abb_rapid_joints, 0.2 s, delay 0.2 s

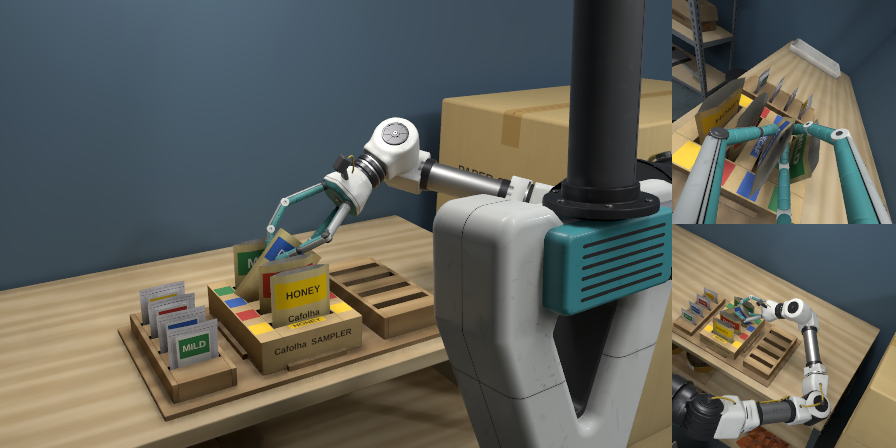R joints 67 42 -57 87 -64 68 -149, 589 13 128, -2 84 -54, 100 1 -2, 10, tips 0 -16 198, 10 4 197, -8 5 198. Torso joints 273. Camera -317 448 538, 81 -49 -33, -52 -85 0
MoveAbsJ [66.9,42.5,-57.4,86.9,-64.1,67.6,-149.4], vmax, fine, tool0;
g_MoveTo 10.5;
Set_thumb [0.0,-15.6,197.8];
Set_index [9.8,3.7,197.4];
Set_middle [-7.6,4.6,197.6];
Set_torso [273.2];

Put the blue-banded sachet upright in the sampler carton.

MoveAbsJ [67.0,42.4,-57.5,86.9,-64.3,67.5,-149.3], vmax, fine, tool0;
g_MoveTo 11.6;
Set_thumb [0.0,-16.9,197.7];
Set_index [10.9,3.8,197.4];
Set_middle [-8.5,4.6,197.5];
